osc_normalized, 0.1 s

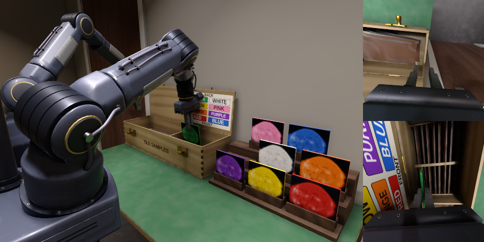R 624 55 141, 12 0 -99, -99 0 -12, 6. L 585 414 187, 21 0 -98, 0 100 0, 28. Base. Camera -38 -610 412, 66 71 -25, 73 -68 -3

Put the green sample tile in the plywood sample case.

[0.000, 0.001, -0.021, 0.000, 0.000, 0.000, 0.93, 0.000, 0.000, 0.000, 0.000, 0.000, 0.000, 0.49, 0.000, 0.000, 0.000]
